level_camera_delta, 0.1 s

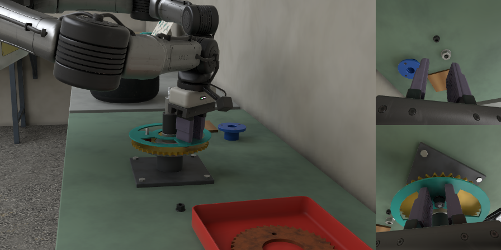R 12 310 1051, -5 100 5, -66 0 -75, 23. L 33 257 1288, 0 100 0, -95 0 32, 30. Base. Camera 418, 1 27 96, 100 -3 0

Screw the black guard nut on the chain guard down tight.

R503500505500445500500 L500499500 B500500500
